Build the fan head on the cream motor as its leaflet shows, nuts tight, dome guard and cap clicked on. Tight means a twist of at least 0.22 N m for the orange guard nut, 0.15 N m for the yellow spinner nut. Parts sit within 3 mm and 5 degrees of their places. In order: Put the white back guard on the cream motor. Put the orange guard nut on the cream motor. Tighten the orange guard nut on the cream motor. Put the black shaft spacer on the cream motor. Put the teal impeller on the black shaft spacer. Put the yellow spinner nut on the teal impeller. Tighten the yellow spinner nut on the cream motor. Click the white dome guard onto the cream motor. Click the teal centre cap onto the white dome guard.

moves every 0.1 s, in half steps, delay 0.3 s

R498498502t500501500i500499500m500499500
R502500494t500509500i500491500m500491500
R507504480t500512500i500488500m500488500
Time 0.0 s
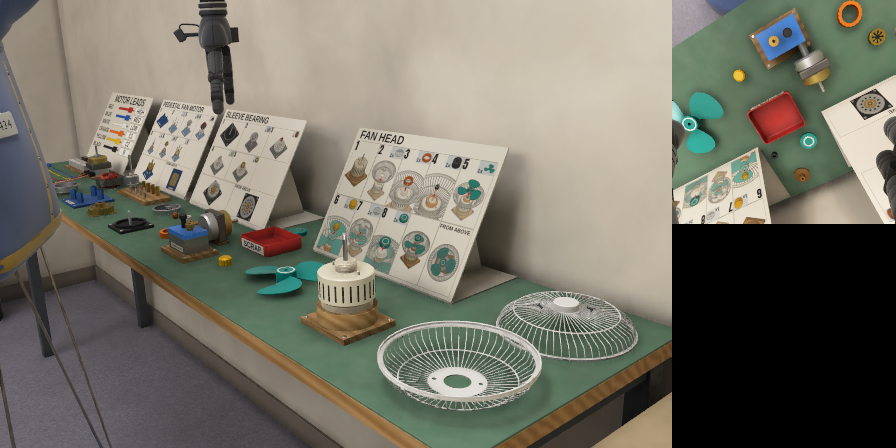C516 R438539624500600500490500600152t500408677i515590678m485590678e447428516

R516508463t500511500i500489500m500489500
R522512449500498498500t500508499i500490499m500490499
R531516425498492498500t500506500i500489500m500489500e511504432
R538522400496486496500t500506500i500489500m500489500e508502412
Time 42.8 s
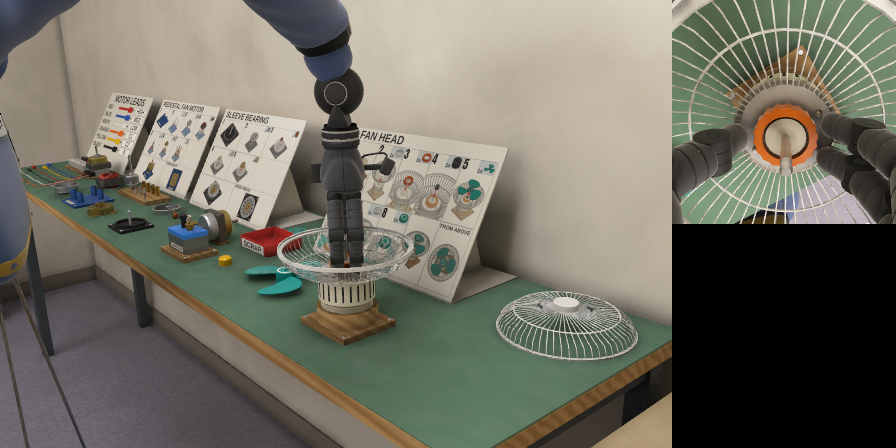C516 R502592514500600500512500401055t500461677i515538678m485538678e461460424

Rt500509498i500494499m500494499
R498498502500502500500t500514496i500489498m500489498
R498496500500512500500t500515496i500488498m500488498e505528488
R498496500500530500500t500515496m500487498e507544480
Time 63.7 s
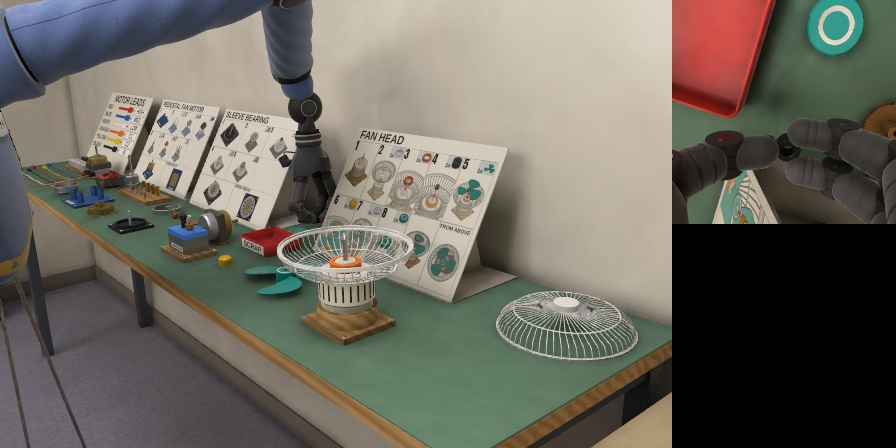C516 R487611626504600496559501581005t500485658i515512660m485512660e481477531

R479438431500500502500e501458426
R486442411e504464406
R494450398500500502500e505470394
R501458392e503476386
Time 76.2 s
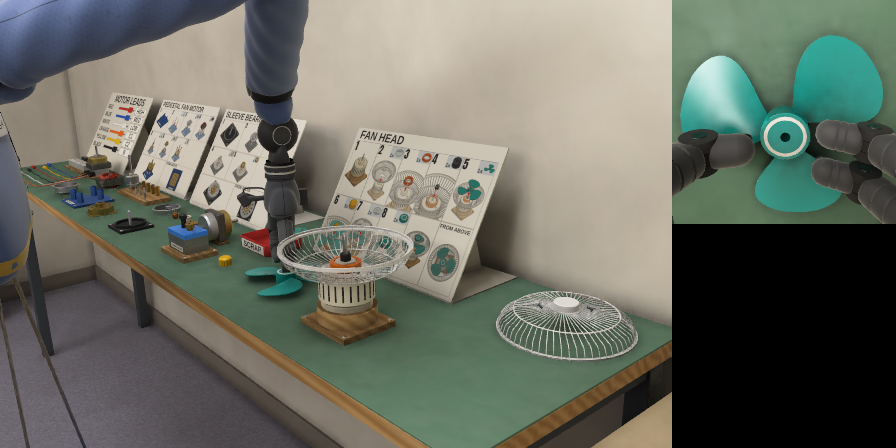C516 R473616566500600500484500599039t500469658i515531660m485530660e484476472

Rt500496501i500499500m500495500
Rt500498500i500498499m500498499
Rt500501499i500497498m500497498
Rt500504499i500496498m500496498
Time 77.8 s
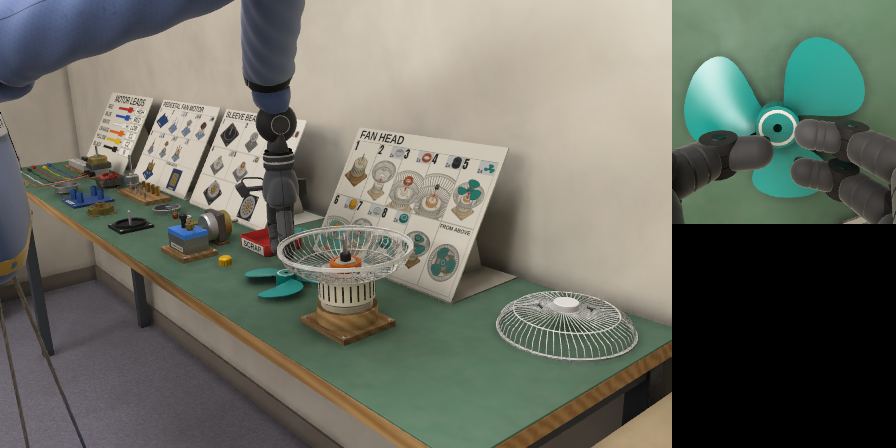C516 R473610566500600500484500599012t500481657i515516659m485516659e483474470

Rt500504500i500495500m500495500
Rt500504500i500495500m500494500
R498490502t500492500i500510500m500510500
R498474502t500482502i500519500m500520500
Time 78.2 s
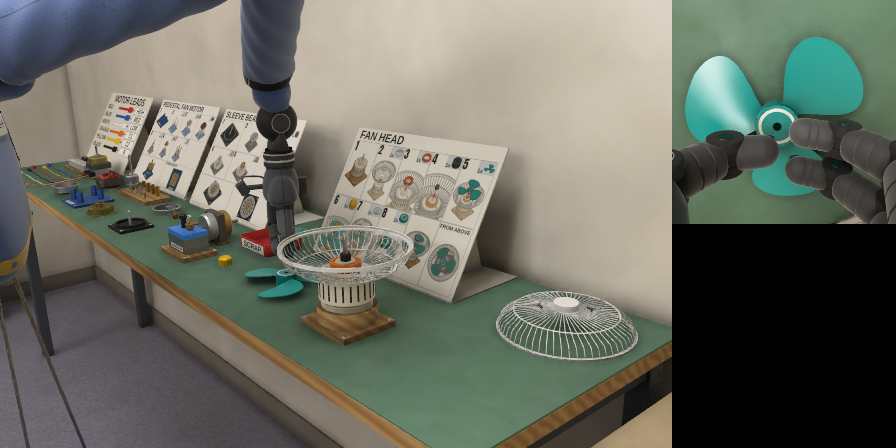C516 R473609566500600500484500599004t500485658i515512660m485511660e483472471

R496468500t500480501i500521500m500522500
R496480500t500487500i500514500m500515500
hold
hold
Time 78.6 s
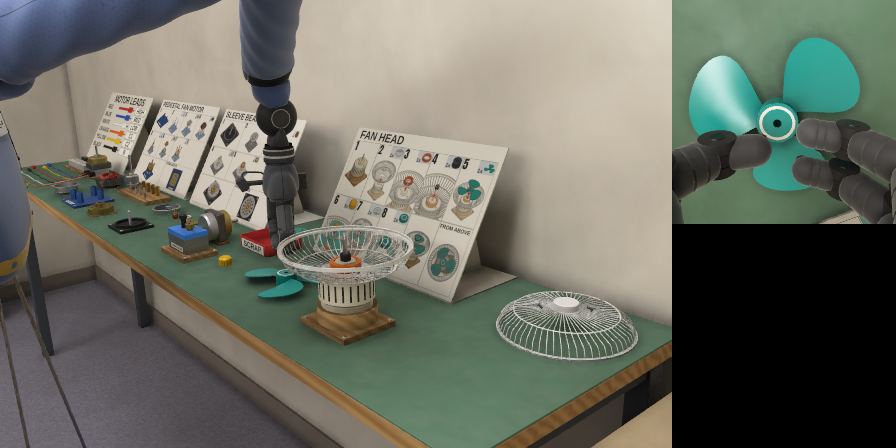C516 R473606566500600500484500599023t500475660i515522660m485521660e483471470

hold
R498518496
R498540490500502498500
R500552490e512536501
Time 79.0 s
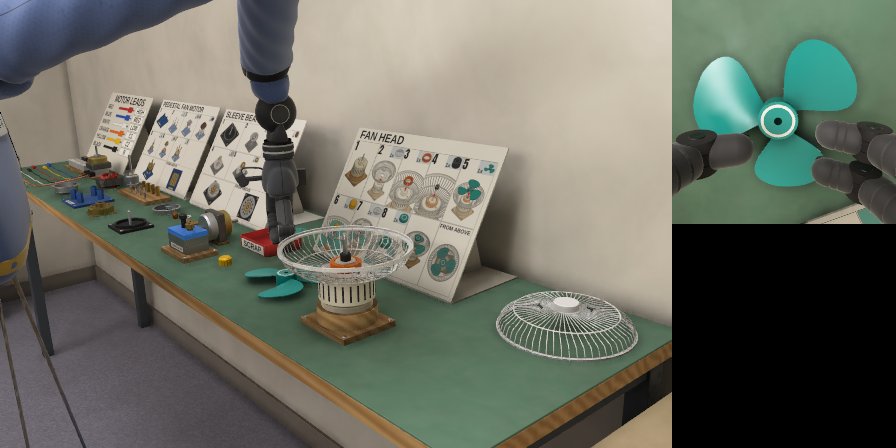C516 R473605566500600500484500599042t500467659i515531660m485532661e482470470

R500548496500502500500t500506500i500496500m500495500e512534505
R498538500t500507500i500495500e510530502
R496526500i500495500m500495500e506522502
R496512500t500504500i500495500m500494500
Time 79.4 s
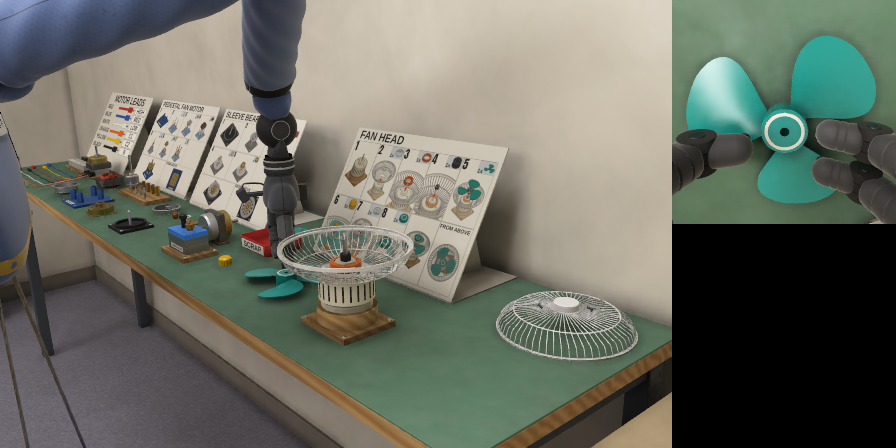C516 R473612564500600500485500599043t500466659i515532660m485532661e484475470

Rt500501500i500495500m500495500
Rt500496501i500499500m500498500
Rt500499499i500498498m500498498
Rt500501499i500497498m500497498
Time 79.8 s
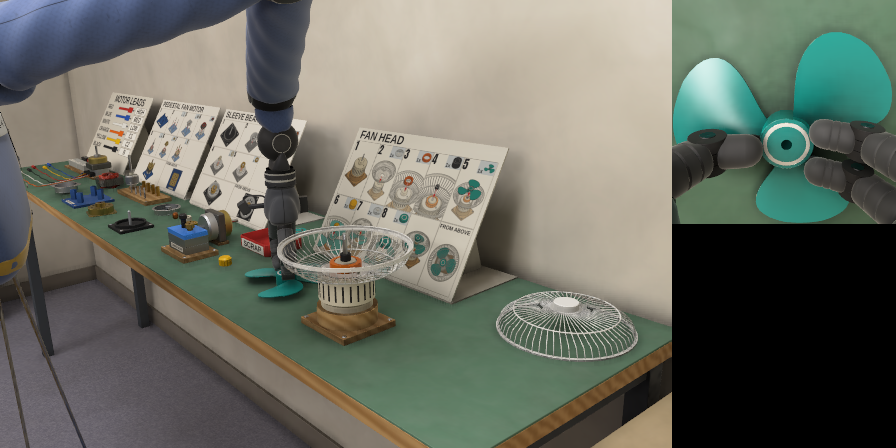C516 R473618564500600500485500599031t500473658i515527660m485526660e485478471

R498500500t500503499i500496498m500496498
hold
Rt500504500i500495499m500495499
Rm500495499
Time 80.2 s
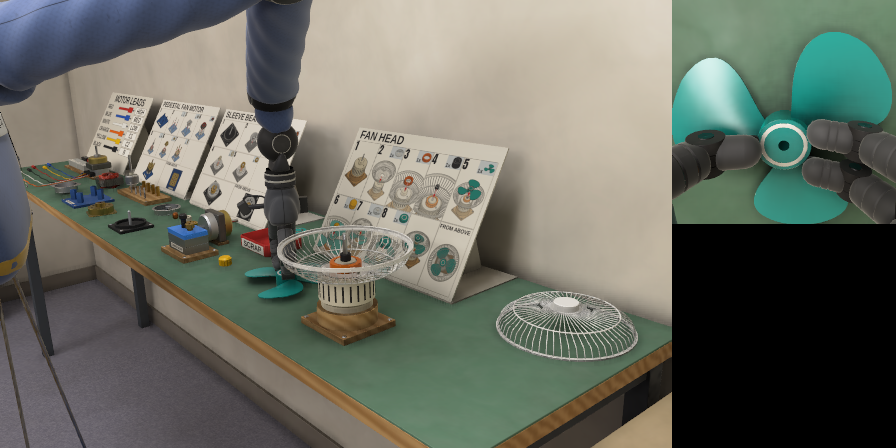C516 R473619564500600500485500599030t500473657i515525660m485525660e485478471

R498490500t500503500i500496499
R498480500t500503500i500496499m500496499
R498462502t500503499i500496499m500496499
R498452502t500503500
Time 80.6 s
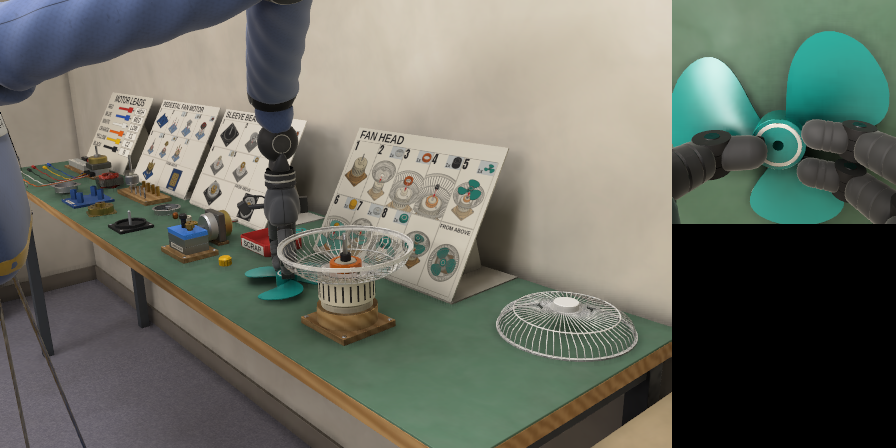C516 R473619564500600500485500599021t500477656i515521659m485520659e485478471

R496452502t500502502i500498502m500497502
R496472502t500502503i500498502
Rt500503502i500497502m500497502
Rt500504501i500496501m500495501
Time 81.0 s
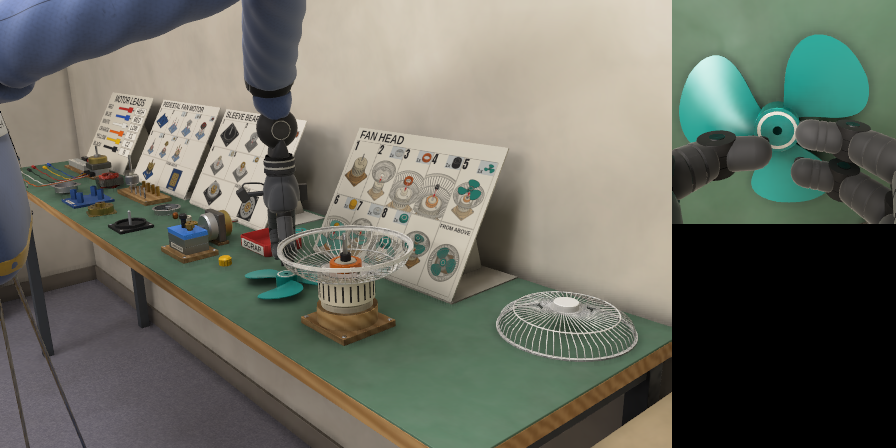C516 R473612564500600500485500599014t500480656i515517658m485516658e484475469

R498498502t500505500i500495500m500495500
R498492500t500495500i500506500m500507500
R498480500t500485501i500516500m500518500
R498472500t500482500i500519500m500520500
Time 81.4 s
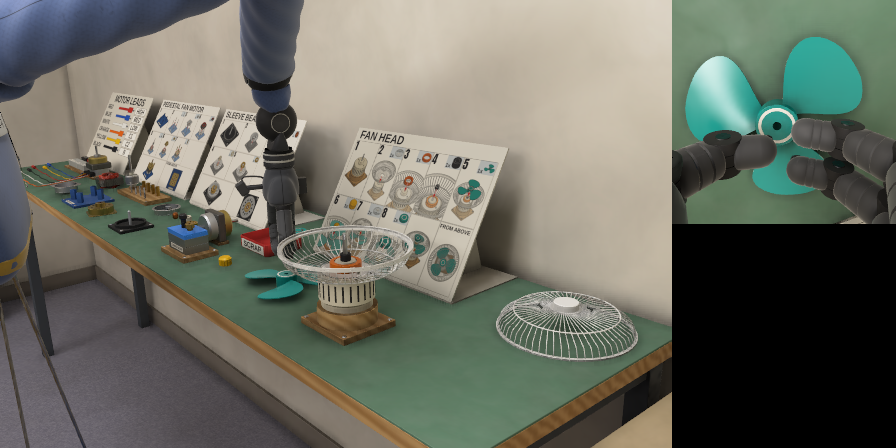C516 R473609564500600500485500599007t500484659i515514660m485512661e483473469

R498478502
hold
hold
hold
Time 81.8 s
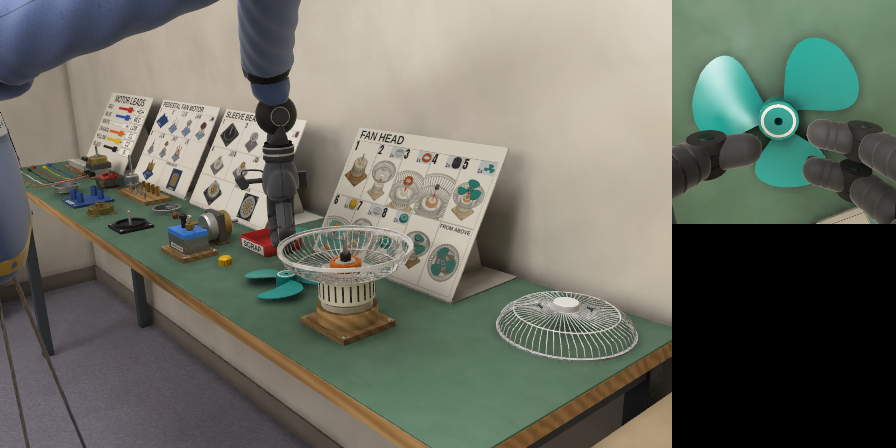C516 R473605564500600500485500599035t500470659i515528660m485528661e482471468

hold
hold
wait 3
R496504498500528500500
R496512496500554500500e504518492
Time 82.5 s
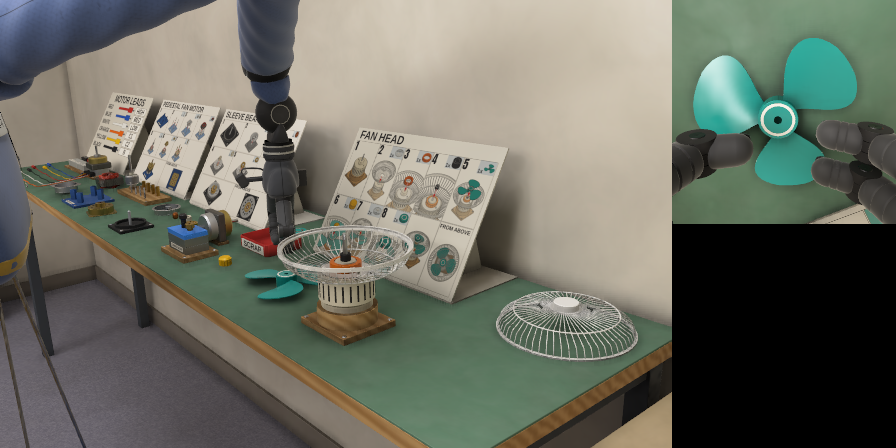C516 R473605564500600500485500599043t500466659i515532660m485532661e482471468

R496524494500570500500e508528492
R496532494500576500500e510536492
R496542496500568500500
R498550496500552498500t500506500i500496500m500495500
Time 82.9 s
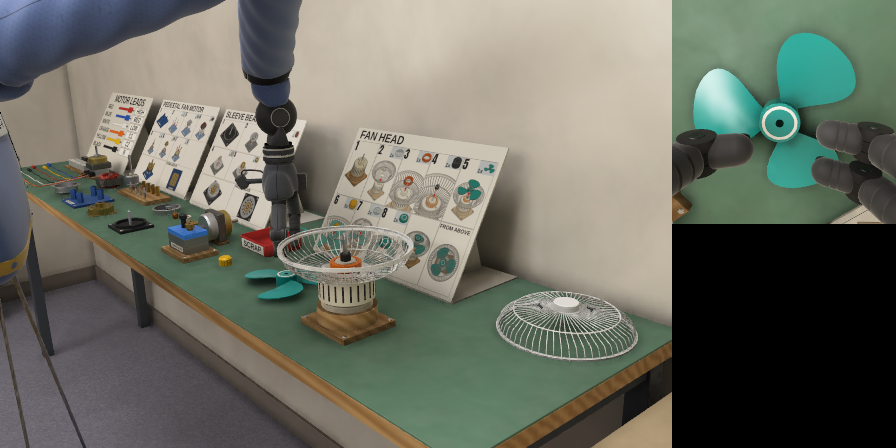C516 R473607564500600500504500600043t500466659i515532660m485532661e482473467

R498544498500528498500t500507500i500495500
R498532500i500495500m500494500
R498512502t500503500i500495500m500494500
Rt500497500i500499500m500499500
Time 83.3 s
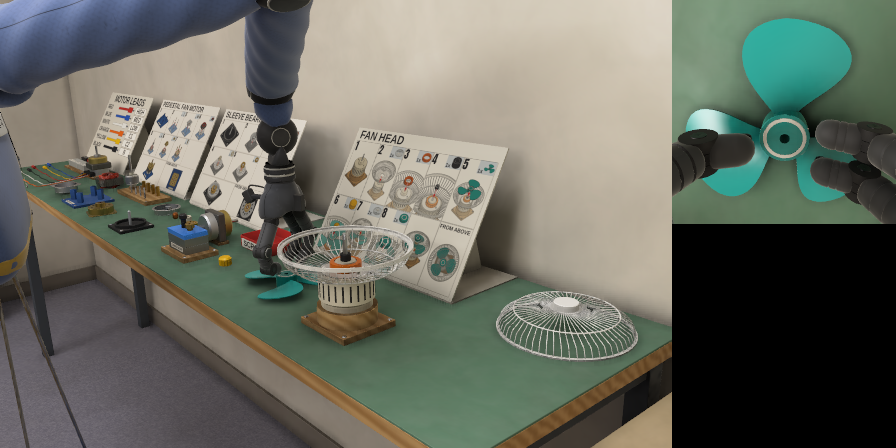C516 R473617562500600500553500585038t500469659i515530660m485530660e485481467

Rt500500499i500498499m500498498
R496502500t500501499m500498498
Rt500503499i500498499m500497499
hold
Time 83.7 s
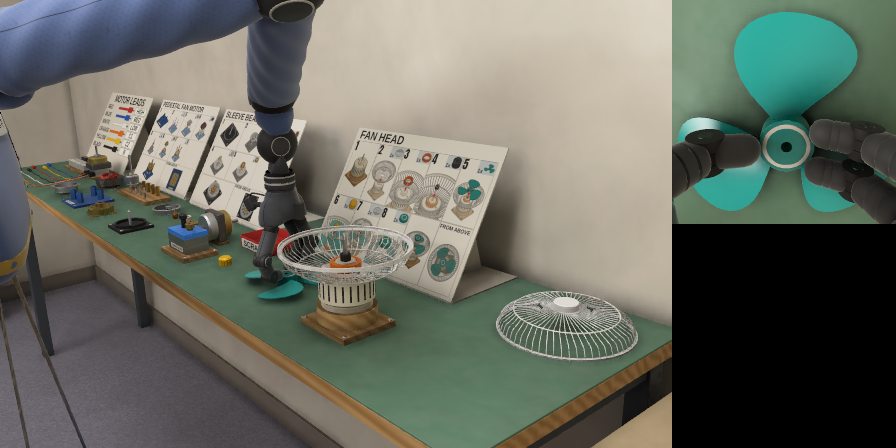C516 R473619562500600500554500584033t500471658i515527660m485526661e486484467

hold
R498490500t500503499i500497499m500496499
R498480502t500504499
R496464502i500496499e492476494
R496452502t500505498m500496498
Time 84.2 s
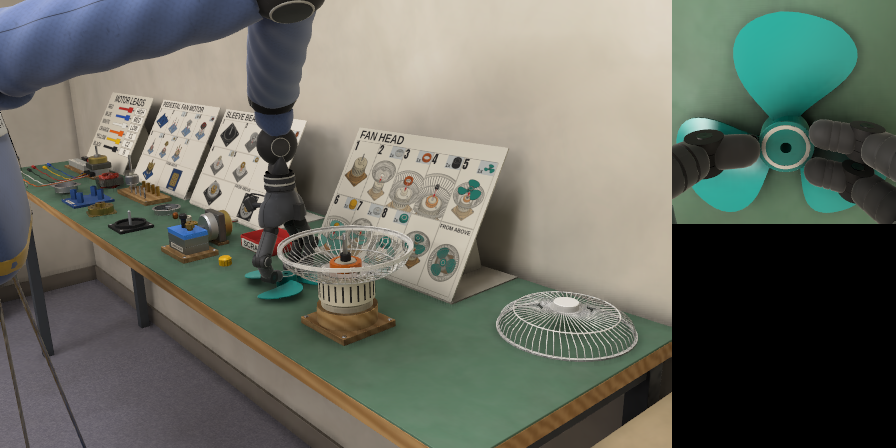C516 R473620562500600500554500584032t500471658i515527660m485526660e486484467

R498448502t500506498i500495499m500495498
R498458500
R498476500t500507497m500494498
R498490502t500508497i500494498m500493498
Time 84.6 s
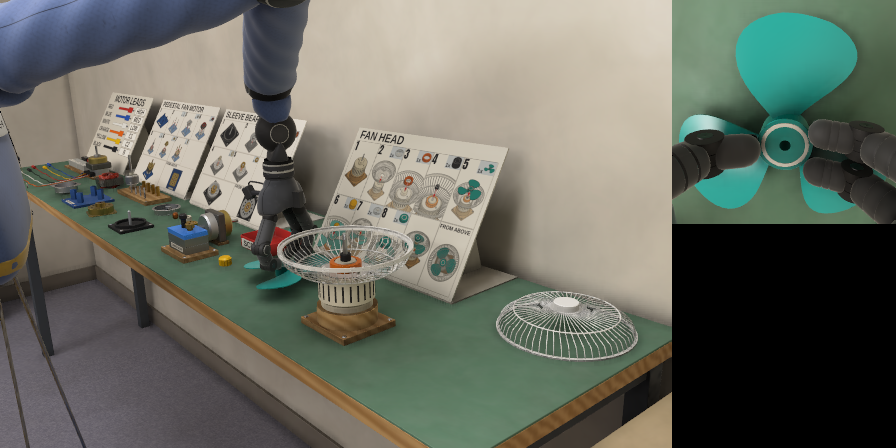C516 R473614562501600500554499584032t500472658i515526660m485525660e484479466

hold
hold
R490482508
R482462511
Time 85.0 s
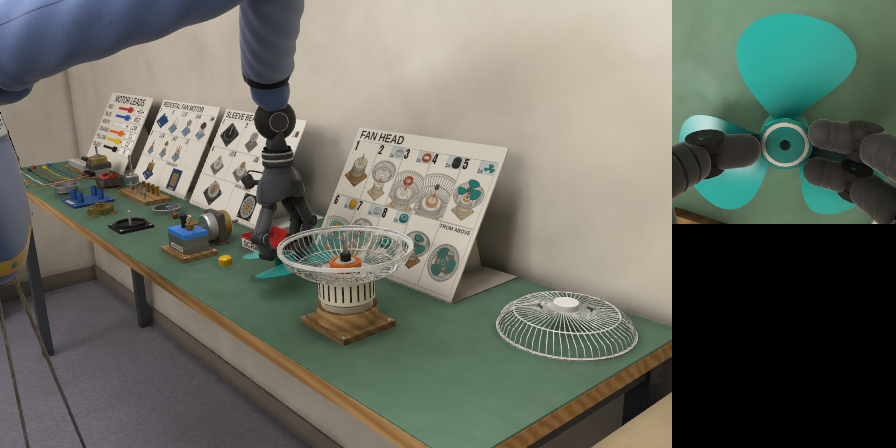C516 R473608562500600500554500584031t500472659i515526660m485525660e483476465

R475436515e488460501
R476416511e480446495
R486408497e475448477
R499408480e472454457
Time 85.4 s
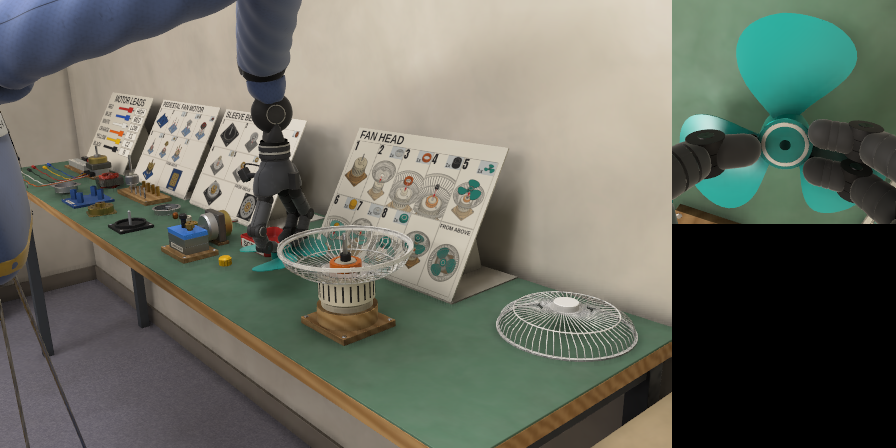C516 R471604564500600500554500584031t500472659i515526660m485525661e483475465

R518412459e467462435
R533416439e463470418
R545428422e460482406
R556440410498500502500e460492404
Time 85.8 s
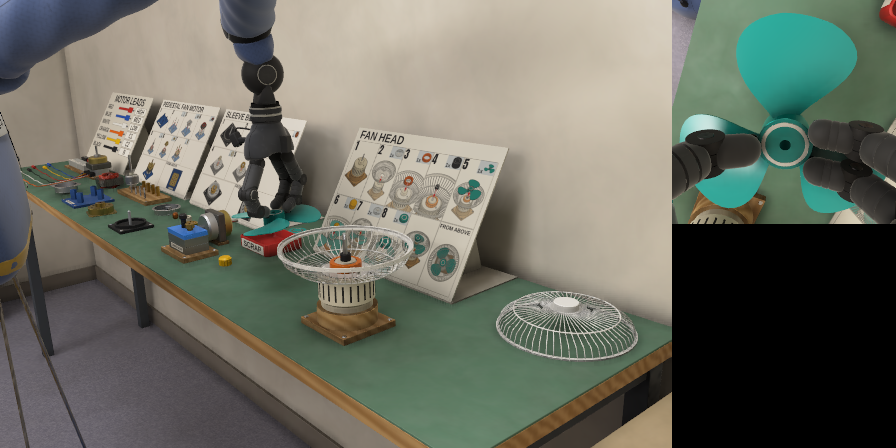C516 R469585562501600500554499584031t500472659i515526660m485525661e478463461

R562456405e460502404
R566468403e464512412
R568484399e466520414
R568498401e469522427
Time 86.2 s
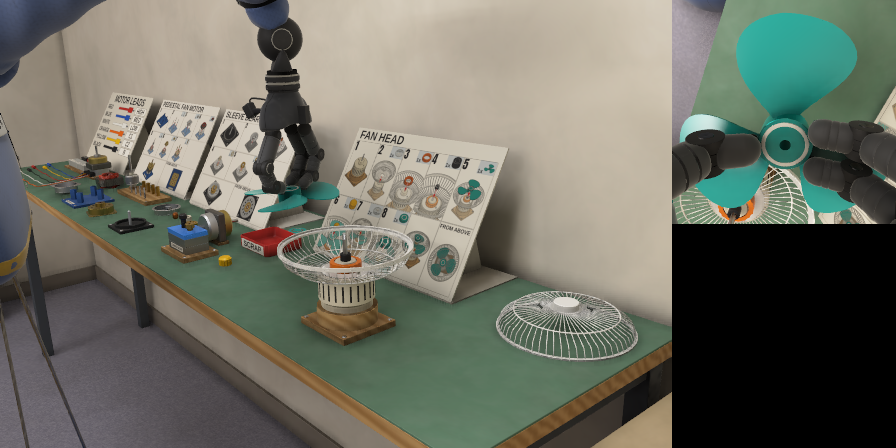C516 R480571545500600501553500584031t500472659i515526660m485525661e469458442

R566514407e468504443
R555526420e476504459
R536530446e489514474
R519532471e499520484
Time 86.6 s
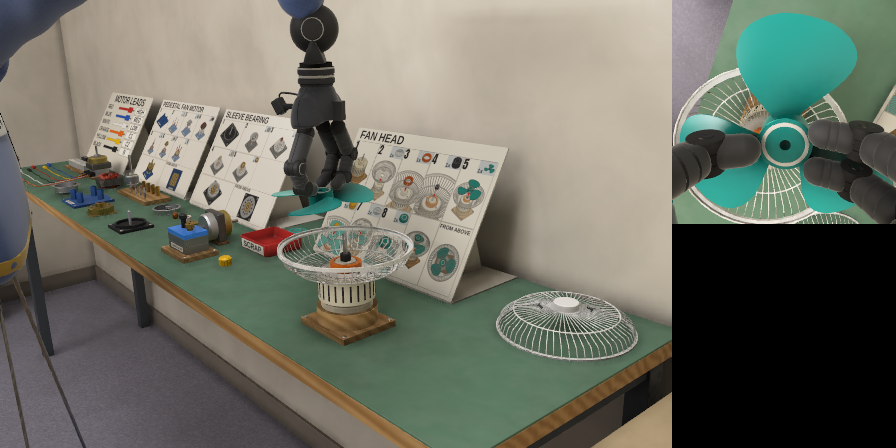C516 R495569524499600501553500584031t500472659i515526660m485525661e461461424

R506520490
hold
hold
hold
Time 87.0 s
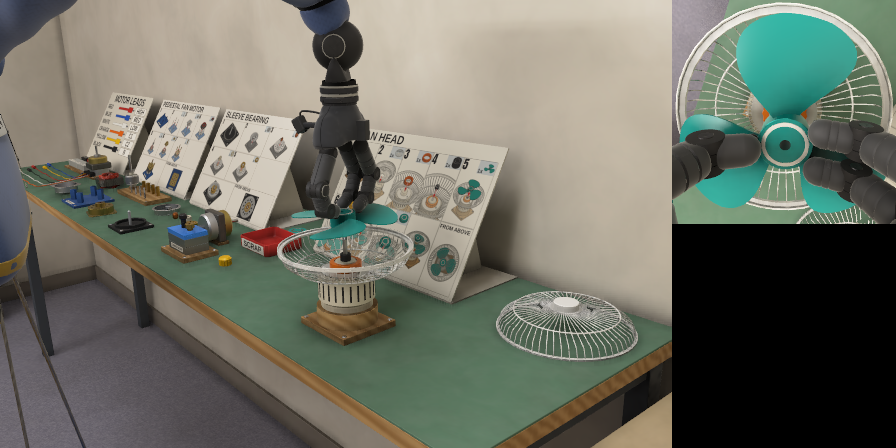C516 R502575514499600500554500584031t500472659i515526660m485525661e458463418

R498504502498500502500
R500510502498500504500
R500514502
R498516502
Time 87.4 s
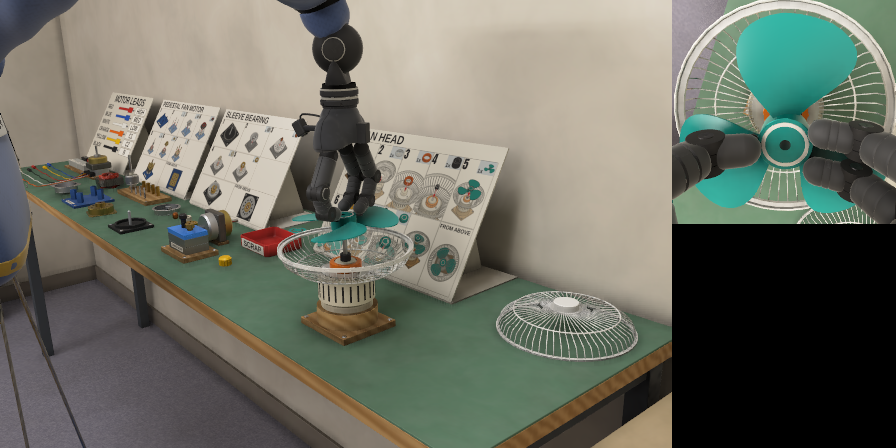C516 R502576513500600500554500584031t500472659i515526660m485525661e458463418

R496526502
R496536502
R498534500
R498522500e506510502
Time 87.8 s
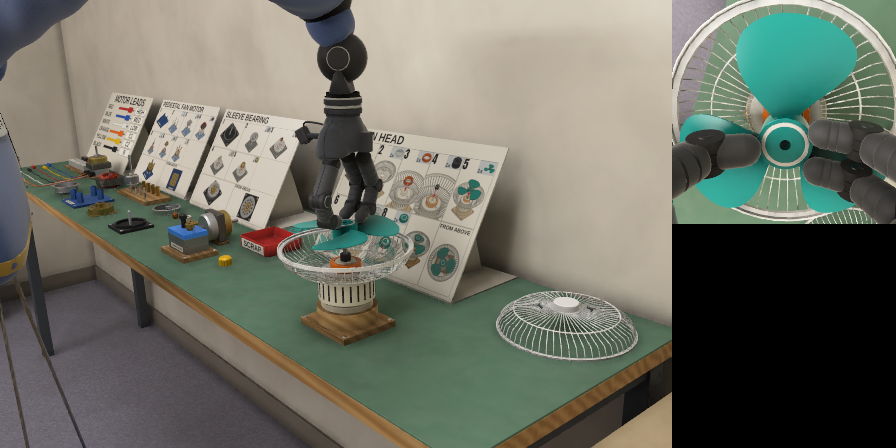C516 R503580513498600499554502584031t500472659i515526660m485525661e460465420

R498508502
hold
hold
Rt500504499i500497499m500496499
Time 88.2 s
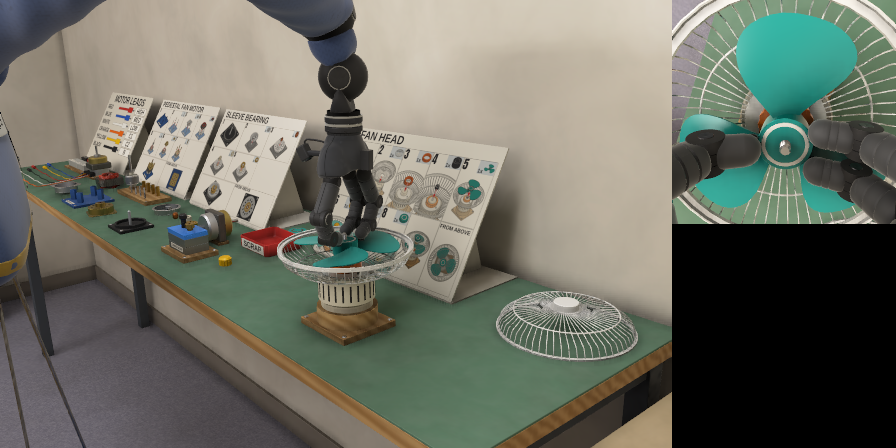C516 R503587513498600499554502584031t500472659i515526660m485525661e462468420

R498496500498498500500t500499500i500499500m500499500
Rt500498500i500502500m500502500
Rt500497500i500503500m500503500
Rt500496500i500505500m500505500
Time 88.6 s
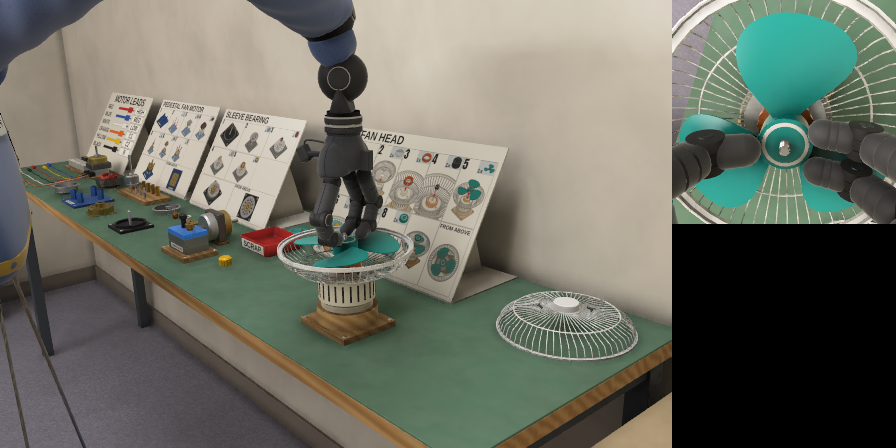C516 R503587513498600499553502584031t500472659i515526660m485525661e462467420

Rt500496500i500505500m500506500
hold
hold
Rm500501499
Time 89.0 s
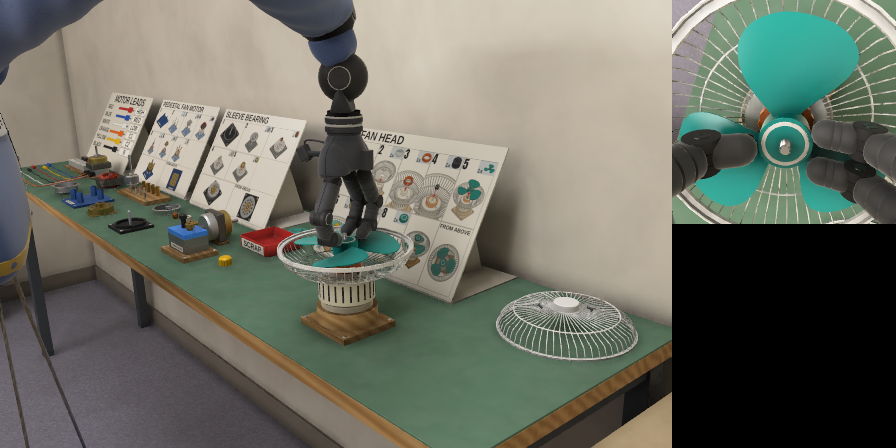C516 R503587513498600498553503585036t500469659i515529660m485528661e462467421

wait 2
R496484502
R496470504
R494460508
R487458515500498500500t500506500i500495500m500496500
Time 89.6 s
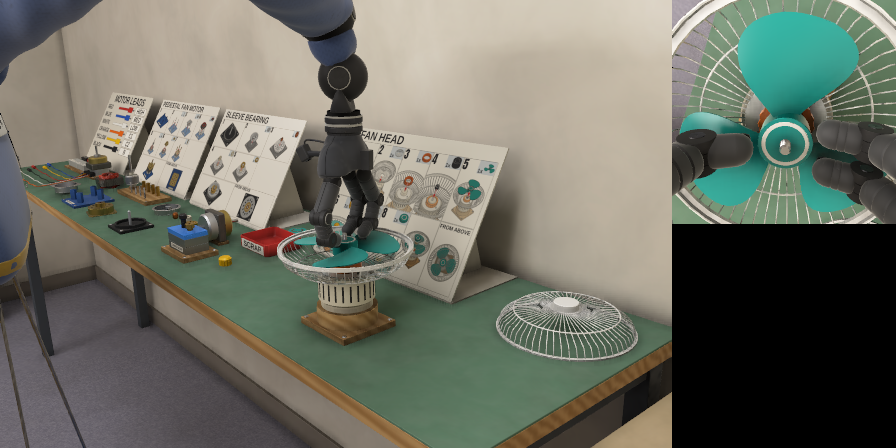C516 R503587513498600498553503585043t500466659i515532660m485532660e462467421

R472466535500484500500m500495500
R456478556502466500500i500495500m500495500e509478532
R441492578502440502500t500500499i500499499m500499500e516474549
R432498589502420502500t500502499i500498499m500498500e523476561
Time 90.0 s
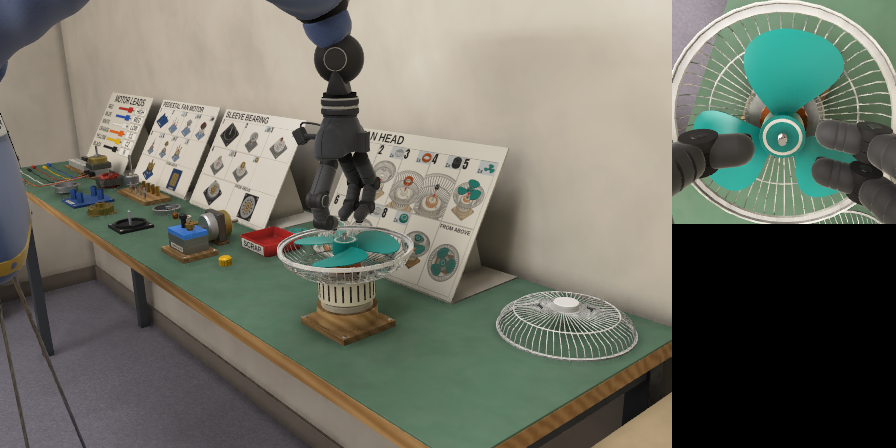C516 R501579515498600498551502586039t500469659i515530660m485531660e461464421

R430504589502408502500t500498500m500499500e525480565
R434508581502402500500t500502499i500496499m500497499e523482563
R441512574504402500500t500501500i500499500m500499500e519486561
R443512572504402502500t500504499i500498499m500497499e519488561
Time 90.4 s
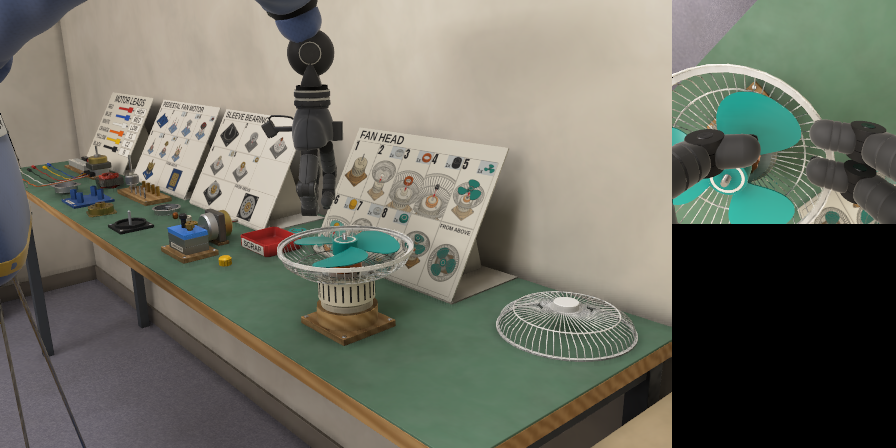C516 R489578532498600498506502600032t500472658i515527660m485527660e464458431

R443512570502400502500t500500501i500501501m500500501e519490563
R447512568502402502500e517490563
R449512566504404502500e515492563
R447514564504404500500e513492565
